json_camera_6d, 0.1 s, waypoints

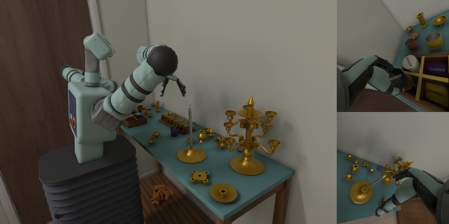R 19 -82 959, 7 94 33, 99 -4 -9, 81, tips 13 -10 103, 18 89 104, 3 90 105. L -367 -56 1633, 6 94 34, -11 34 -93, 42, tips 13 -10 104, 17 -65 105, 3 -64 105. Base. Camera 580, -6 -94 -33
{"right": {"position": [0.019, -0.082, 0.959], "rotation": [0.074, -0.336, 0.939, 0.995, -0.041, -0.093], "gripper": 0.081, "thumb": [0.013, -0.010, 0.103], "index": [0.018, 0.089, 0.104], "middle": [0.003, 0.090, 0.105]}, "left": {"position": [-0.367, -0.056, 1.633], "rotation": [0.992, -0.021, -0.123, -0.108, 0.343, -0.933], "gripper": 0.042, "thumb": [0.013, -0.010, 0.104], "index": [0.017, -0.065, 0.105], "middle": [0.003, -0.064, 0.105]}, "base": [0.000, 0.000, 0.000]}

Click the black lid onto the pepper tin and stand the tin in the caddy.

{"right": {"position": [0.019, -0.081, 0.958], "rotation": [0.059, -0.340, 0.938, 0.996, -0.045, -0.079], "gripper": 0.081, "thumb": [0.013, -0.010, 0.103], "index": [0.018, 0.089, 0.104], "middle": [0.003, 0.090, 0.105]}, "left": {"position": [-0.367, -0.049, 1.634], "rotation": [0.992, -0.026, -0.126, -0.110, 0.339, -0.934], "gripper": 0.028, "thumb": [0.014, -0.033, 0.101], "index": [0.017, -0.050, 0.103], "middle": [0.003, -0.055, 0.103]}, "base": [0.000, 0.001, 0.000]}
